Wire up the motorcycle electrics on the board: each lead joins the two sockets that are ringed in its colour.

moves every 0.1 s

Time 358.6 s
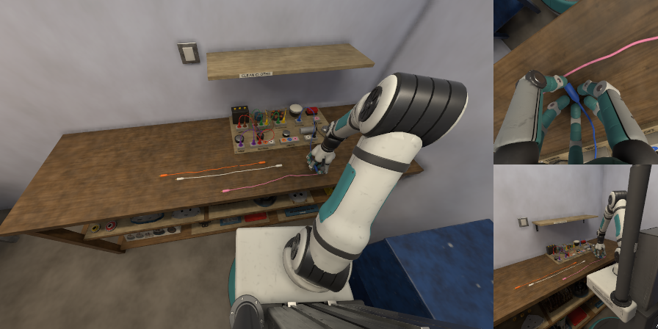C555 R591677371499600502472498596038t500464646i517494647m513518647r487518647l482494647e565542303

hold
Rt500499500i496501500m498497500r502497500l503501500
hold
Rt500498500m498497500r502497500l503501500
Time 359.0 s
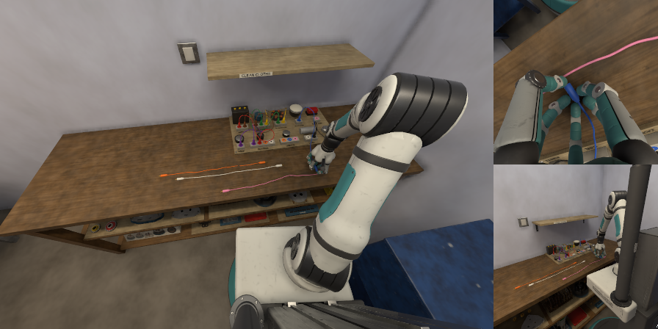C555 R591677371499600502472498596034t500464646i515495647m512516647r488516647l484495647e565542303

Rt500498501i496501500m498497500r502497500l503501500
Rt500498501m498497500r502497500l503501500
Ri497501500m498497500r502497500l503501500
Rt500499501i497501500m498497500r502497500l503501500
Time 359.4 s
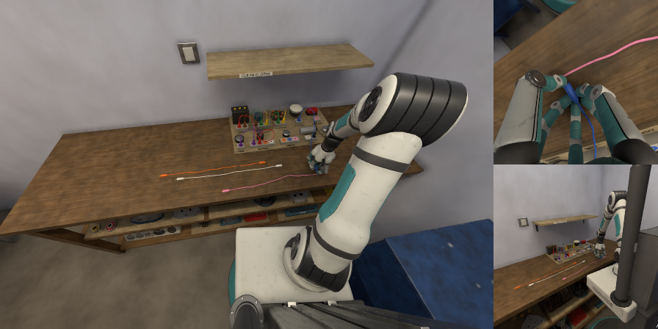C555 R591677371499600502472498596031t500463647i513496647m510513647r490513647l486495647e565542303

Rt500500501i497501500l503501500
Rt500501500l503501500
Rt500501499i496501499
Rt500501498i496501499l503501499
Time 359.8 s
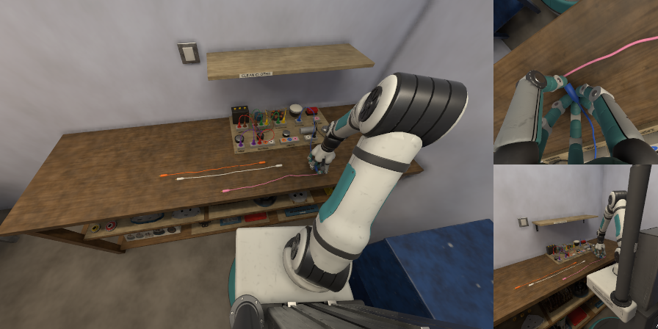C555 R591677371499600502472498596027t500464646i512496648m509512647r492512647l487496648e565542303

Rt500501498l504501500
Ri494501498
hold
Rt500498503i494501497l506501497
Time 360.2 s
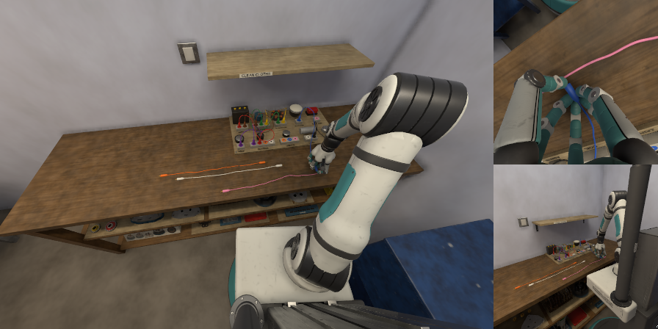C555 R591677371499600502472498596027t500465645i512497649m509512647r491512647l488497649e565542303

R500499500t500498502i492501496
R500497499l506501497
R501493499i491500496
R501489499
